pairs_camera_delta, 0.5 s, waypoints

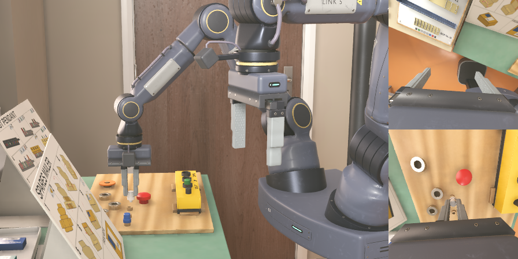R -168 162 1486, 0 98 20, 100 -1 5, 15. L 95 30 875, 1 98 20, -36 -19 92, 110. Base. Camera 523, 0 -98 -20

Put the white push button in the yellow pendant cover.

R: position x=+75 y=-69 z=+43 rotation rx=-0.1 ry=+0.0 rz=+0.0 grip=-15 | L: position x=+0 y=+0 z=+0 | base forward=+0 left=+0 turn_left=+0.0
